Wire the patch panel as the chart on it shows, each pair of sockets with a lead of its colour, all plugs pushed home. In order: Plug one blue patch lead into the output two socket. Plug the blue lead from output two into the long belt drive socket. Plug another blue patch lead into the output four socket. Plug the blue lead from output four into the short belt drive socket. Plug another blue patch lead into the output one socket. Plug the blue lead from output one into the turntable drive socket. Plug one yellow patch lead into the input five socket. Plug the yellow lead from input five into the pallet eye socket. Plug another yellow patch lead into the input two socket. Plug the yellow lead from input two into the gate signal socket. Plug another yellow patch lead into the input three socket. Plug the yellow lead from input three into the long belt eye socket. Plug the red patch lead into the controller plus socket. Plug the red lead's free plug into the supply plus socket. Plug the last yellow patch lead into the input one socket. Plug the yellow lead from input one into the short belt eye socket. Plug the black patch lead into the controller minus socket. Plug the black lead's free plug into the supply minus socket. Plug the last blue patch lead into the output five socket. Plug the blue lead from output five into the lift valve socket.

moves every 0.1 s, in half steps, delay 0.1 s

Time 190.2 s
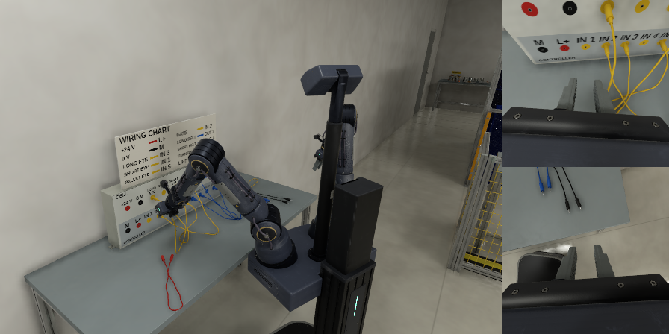C522 R591662657473593526569500572026e596570574 L405684557452570553575500567026e465587480

L513550430498518499500
L513556424498520499500
L518566415500522500500
L516572421500520500500
L511568440500516500500
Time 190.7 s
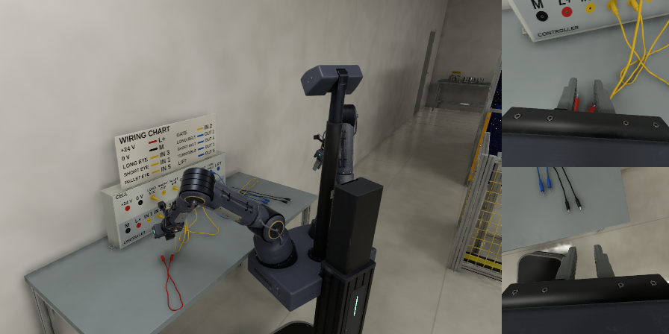C522 R591662657473593526569500572026e596570574 L409700537463570561585500552026e462604455

L503556467498512499500
L499542485500508500500
L499528497
L499516502
L499506504
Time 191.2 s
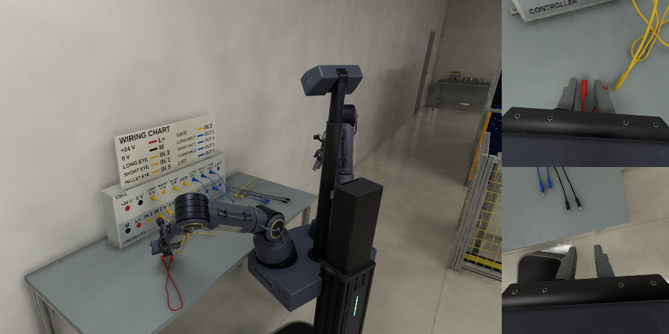C522 R591662657473593526569500572026e596570574 L409710533467570563588500547026e459615449

hold
hold
L503500499
L502510501
L501524504
L500536506498502499500
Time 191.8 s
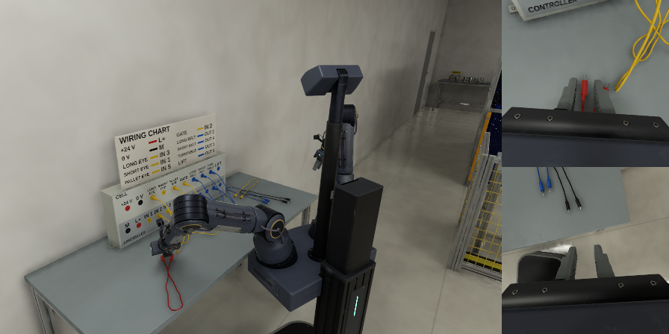C522 R591662657473593526569500572026e596570574 L409712534467570563588500547026e457617449

L500540506
L499536502
L500524500
L501512498
hold
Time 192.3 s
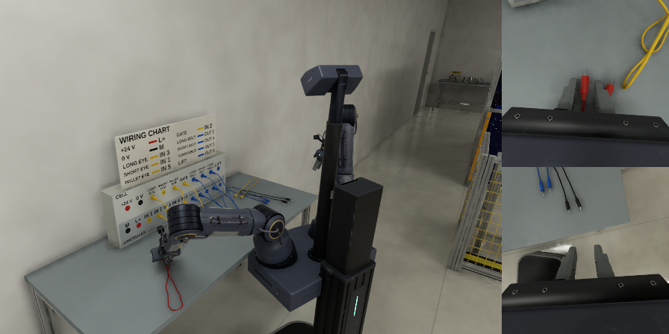C522 R591662657473593526569500572026e596570574 L408721535468571563589500546026e454623450

hold
L503498499500500500474
hold
hold
hold
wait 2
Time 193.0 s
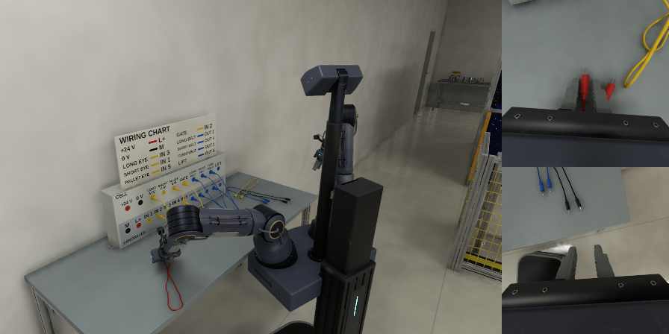C522 R591662657473593526569500572026e596570574 L408721535468571562589500546012e453624450

hold
hold
L502480501
L502462501500498500500
L507440505500494500500
L510428512500486500500
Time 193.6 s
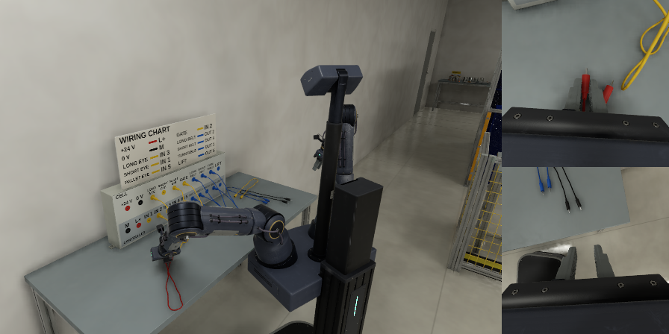C522 R591662657473593526569500572026e596570574 L408716535467571562588500547011e456617451

L517426523502474501500
L524432532502466501500
L529440536500460500500e517430559
L526446535500460500500
L515458535500464500500
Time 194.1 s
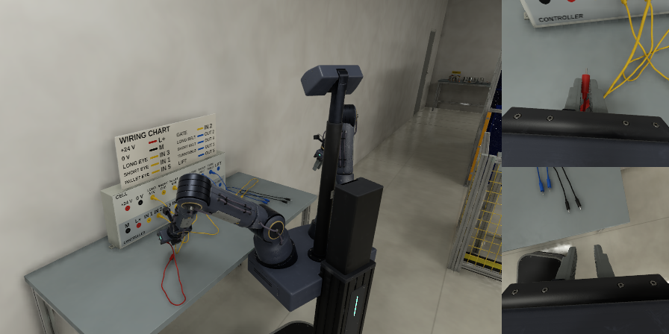C522 R591662657473593526569500572026e596570574 L413700542452571551573500569011e461599464

L497472537500472500500
L469490544500482500500
L445504552500490500500
L426516558500494500500e444540548
L419522558e445548546
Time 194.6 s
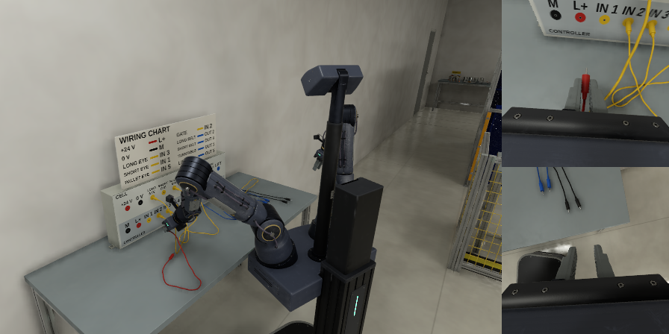C522 R591662657473593526569500572026e596570574 L406696554443571541558500581011e453600478

L426522552e454544545
L442516543e467534539
L457510531
L472508520
L484504509
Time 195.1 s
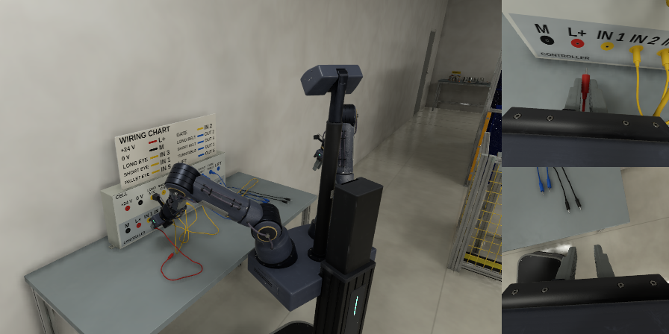C522 R591662657473593526569500572026e596570574 L390701565443571541558499582011e445608487

L492500505
hold
hold
hold
hold
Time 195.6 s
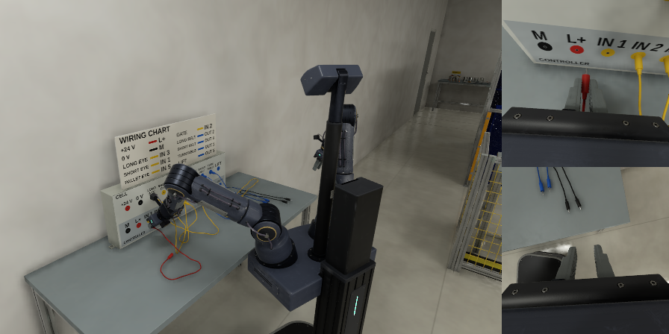C522 R591662657473593526569500572026e596570574 L388702567443571541558500582011e445608488

hold
L489504496499500502500
L474510495
L463514495501502503500
L462510499
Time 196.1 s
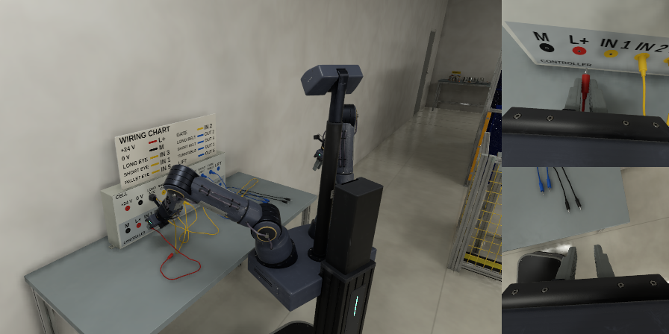C522 R591662657473593526569500572026e596570574 L385703566442571541558500582011e443610489

L470504506501500503500
L476500513
L483498513
L487498508
L489496507
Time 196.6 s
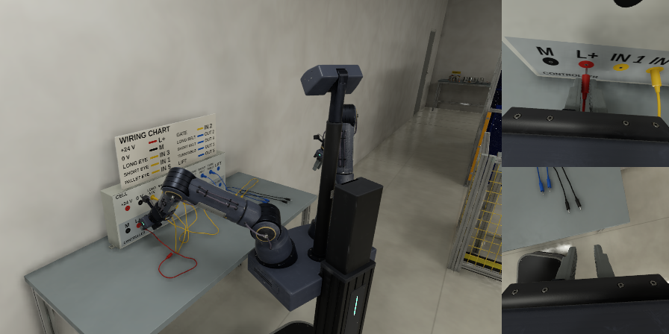C522 R591662657473593526569500572026e596570574 L378705568441570541558500581011e442613492

L491498507e496508505
L488498509502500501500e494510504
L486498510e495510507
L483498511501500503500
L483496513502500505500
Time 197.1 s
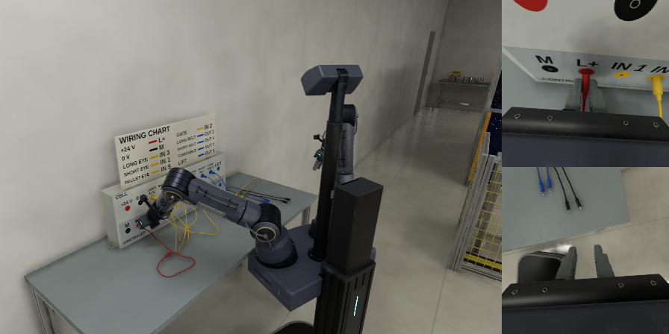C522 R591662657473593526569500572026e596570574 L376705570442570542558500581011e441614494

L477496515
L475496516504500506500
hold
hold
hold
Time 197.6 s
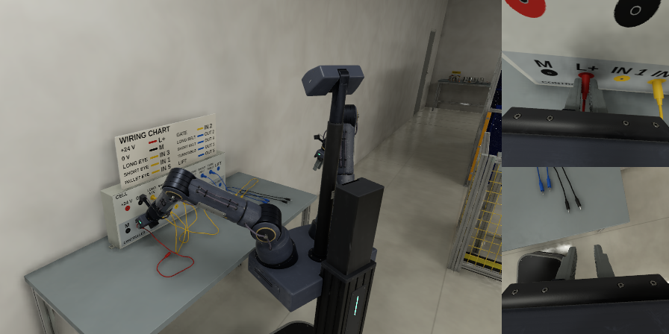C522 R591662657473593526569500572026e596570574 L375705571441569542558500581011e441614495

L491498507
L497498501502500505515
hold
L499498502
hold
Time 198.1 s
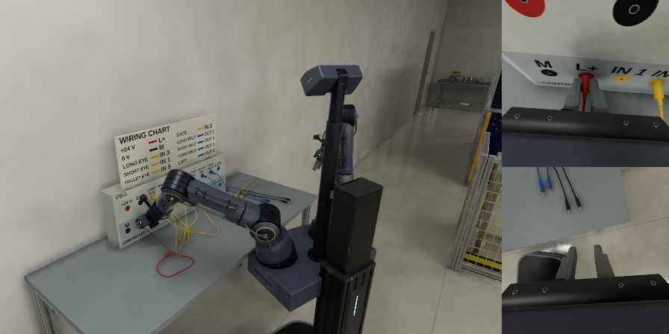C522 R591662657473593526569500572026e596570574 L374705571440568542558501581027e440615493

L503496497502500501500
L512482490
L526470482
L546460468
L566462452500504500500e534454446
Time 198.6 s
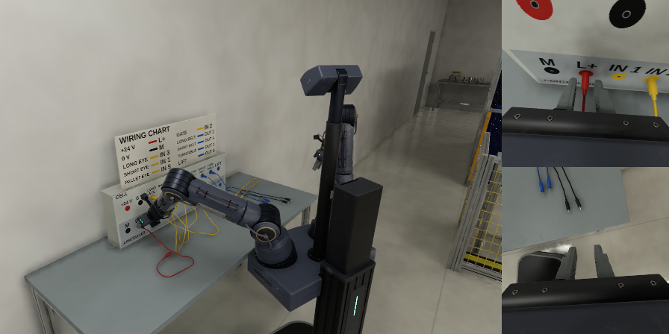C522 R591662657473593526569500572026e596570574 L379700567440567543558500582026e443611489

L590470435500514500500e544456420
L603484422498526499500e552466404
L612498415499538497500
L610506414499546497500
L613512411499552497500
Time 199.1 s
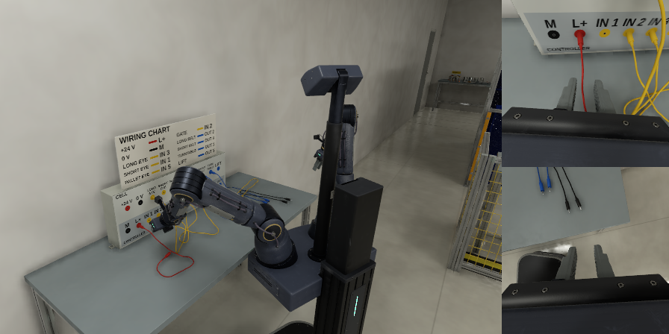C522 R591662657473593526569500572026e596570574 L404697548452568555576500565026e457603464

L608514414498556499500
L590514426500560500500
L566514441501564498500
L533516463499566497500e500518483
L501516485498564499500
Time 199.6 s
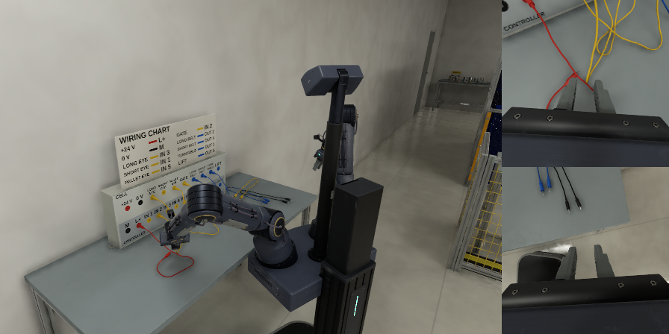C522 R591662657473593526569500572026e596570574 L424700531487569571598500518026e469606446

L469516508498564499500
L450518520498562499500
L447522528497556501500
L457528529497544501500
L475530527498528499500
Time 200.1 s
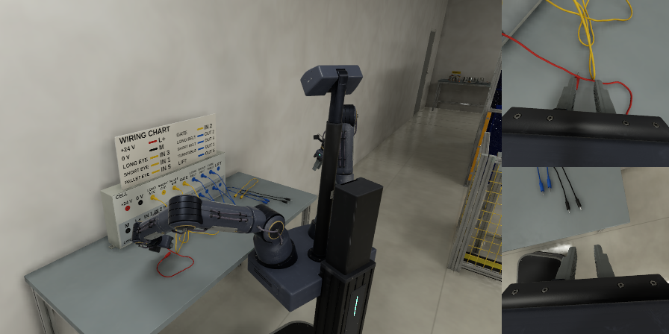C522 R591662657473593526569500572026e596570574 L413706536523570567595500468026e451621456

L490528522498514499500
L500518513499506502500
L504510506
L504504501
hold
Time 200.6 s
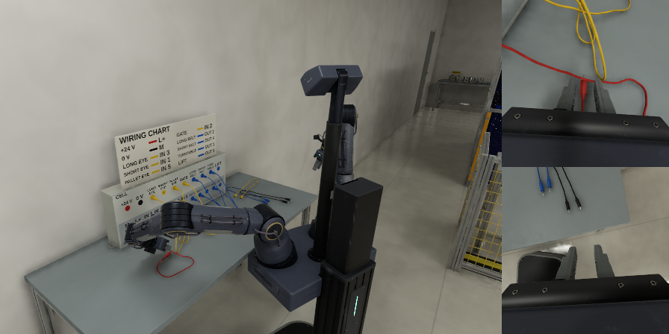C522 R591662657473593526569500572026e596570574 L412711540527571565592500461026e446626459

hold
hold
L501510503500498500500
L502524507
L504538508500496500500
L504540506500496500500
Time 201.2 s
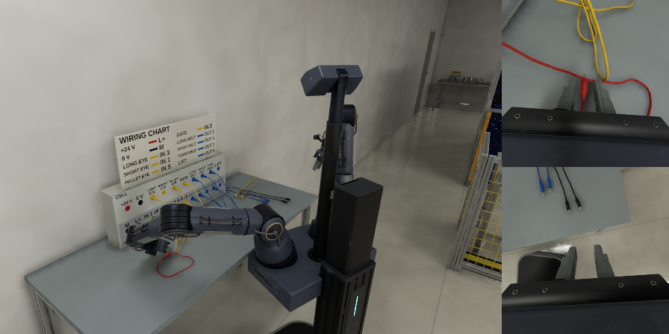C522 R591662657473593526569500572026e596570574 L412715541526571565593500463026e445629460

L503534503
L502522501
L503512499
L503504499
hold
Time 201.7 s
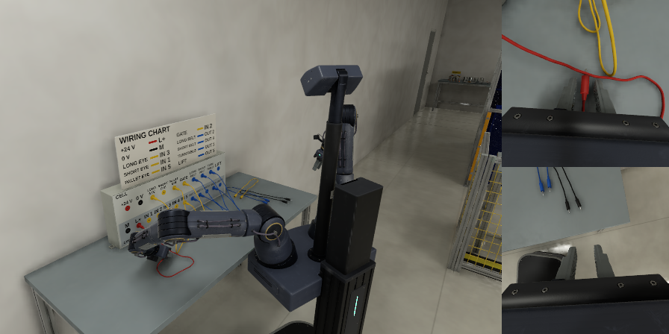C522 R591662657473593526569500572026e596570574 L412721541526571566593500464026e443633460

L502498501500500500474
hold
hold
hold
hold
hold
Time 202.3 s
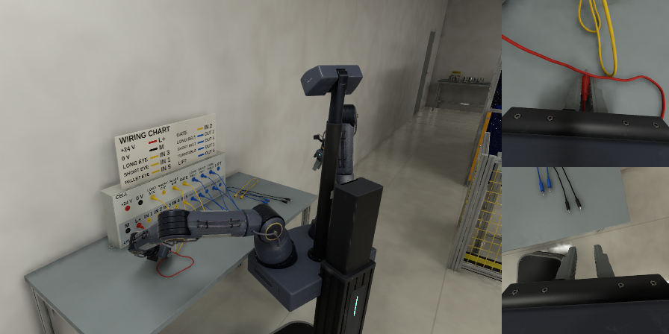C522 R591662657473593526569500572026e596570574 L412721541526571566593499464012e443633460

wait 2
L495496483
L488494468497500501500
L486492461492500505500
L489490466485500507500
L491488471478500509500
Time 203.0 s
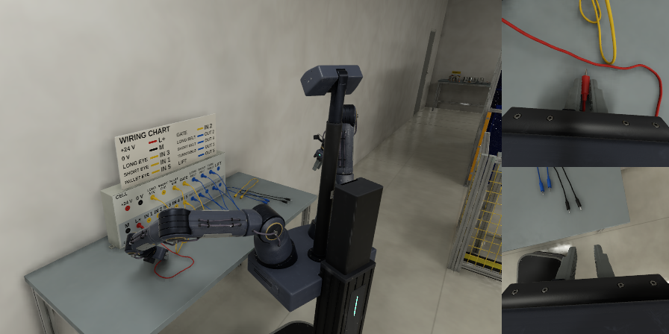C522 R591662657473593526569500572026e596570574 L409720535524575562593500464012e445629459

L494486476478500509500
L496470482485500505500
L497450486
L498424495503496499500
L497404503508488496500
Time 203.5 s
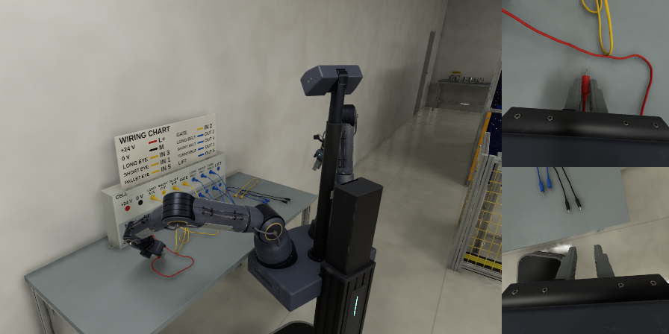C522 R591662657473593526569500572026e596570574 L408710531520582554594500465012e448617462

L490388511510474497500
L482378519509460499500
L479372524507450498500
L478374526507444498500
L475388527506442500500
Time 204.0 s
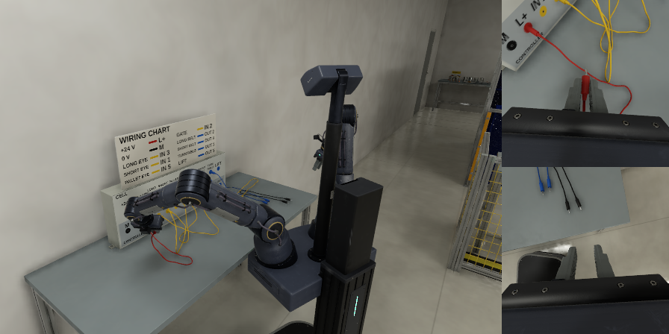C522 R591662657473593526569500572026e596570574 L403680535500578563600500501012e463597464

L474418525506442502500
L472452526508438503500
L472484524508438503500
L474524520507440505500
L472550520505440504500
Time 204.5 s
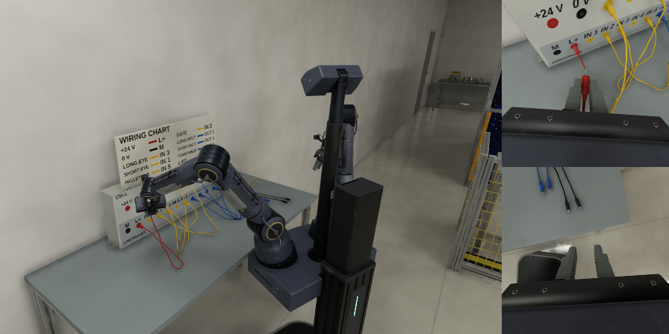C522 R591662657473593526569500572026e596570574 L395670542465574558586500552012e472586472

L472556520503448503500
L474546520503460503500
L468534524503468503500
L454522532501474503500
L450506537499482502500
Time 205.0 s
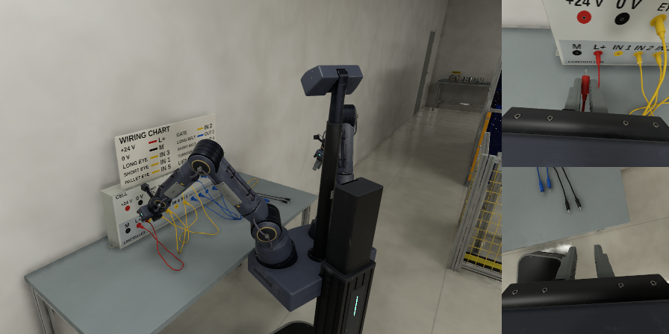C522 R591662657473593526569500572026e596570574 L386682549445571544562499579012e464586489

L460496528499490502500
L474492518
L487494508
L492496504
hold
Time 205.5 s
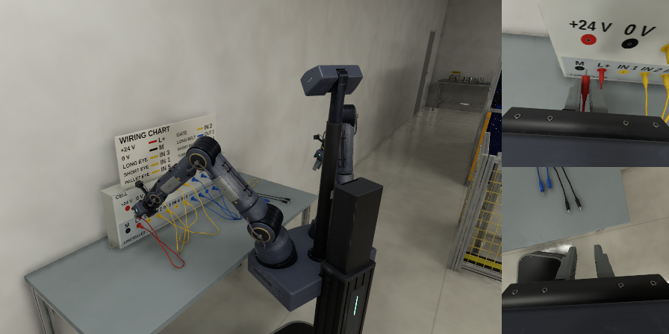C522 R591662657473593526569500572026e596570574 L379681553443571541558500581012e462587497

hold
hold
L494488506
L485480512
L479478516
L477482517
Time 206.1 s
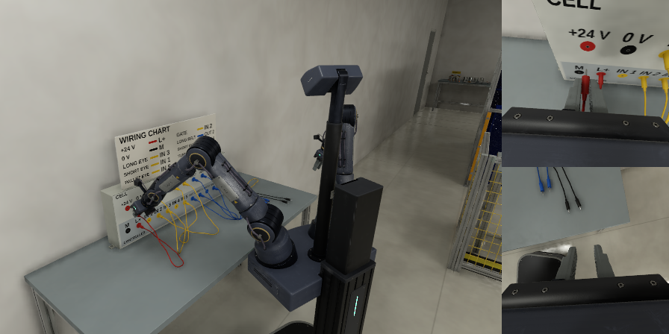C522 R591662657473593526569500572026e596570574 L377679555443571541558500581012e462588499

L477488515
L480494514501500503500
L485496512
L488496509
L491496507
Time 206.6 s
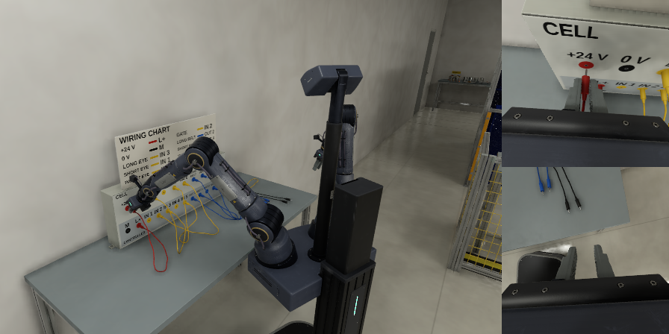C522 R591662657473593526569500572026e596570574 L372677559442570541558500581012e460589502

L489498507
L488498509
L488496510
L485496512501500503500
L485496512502500505500
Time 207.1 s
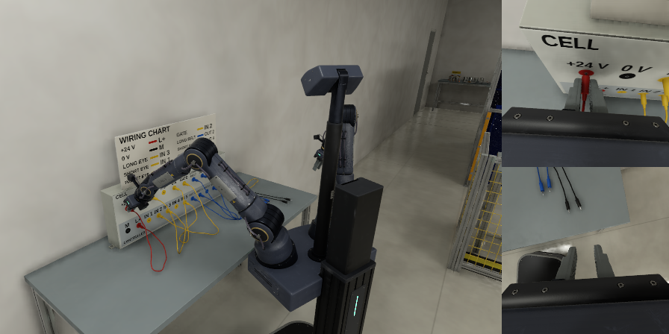C522 R591662657473593526569500572026e596570574 L369677561443571541558500581012e459591505

L482496515504500506500
L479496516
hold
hold
hold
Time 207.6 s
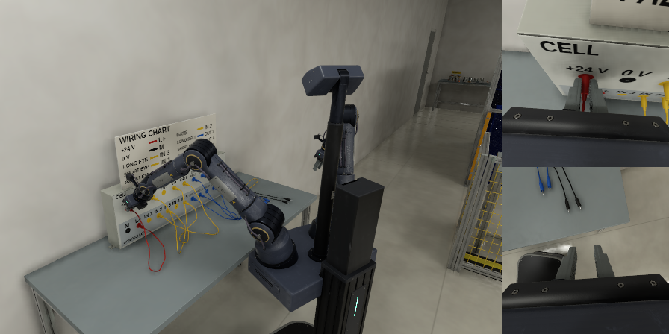C522 R591662657473593526569500572026e596570574 L368677562442571541558500581012e458592505

L492496505
L497498503504500506514
L499498502
hold
hold
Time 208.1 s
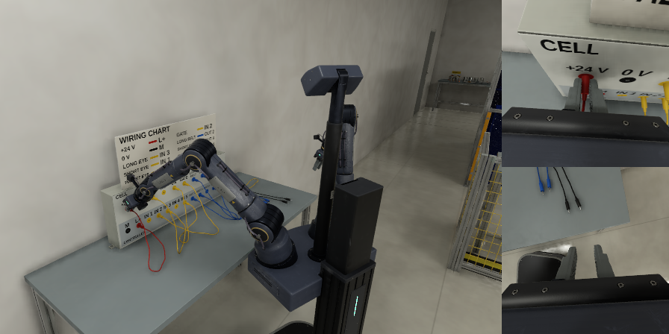C522 R591662657473593526569500572026e596570574 L368677562441569542558500581012e458592504

hold
hold
R501500498 L503494497
R490504498503492503500e495500507 L512484491
R477512500504484506500e493502514 L523474485
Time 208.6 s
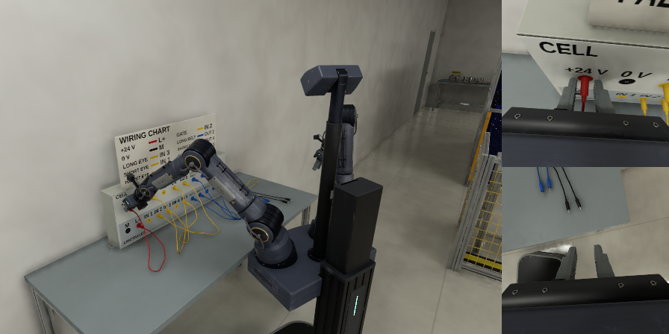C522 R590663657472592526568500574026e596570574 L368676562441568542558500581026e458591503

R461522501505472508500e493506525 L539462474
R446532502509462512500e502510535 L556456463
R432538501509454516500e508514548 L580456456496510494500
R423542502510448519500e499520561 L602462454490520488500
R415546501509442522500 L617472457482532481500
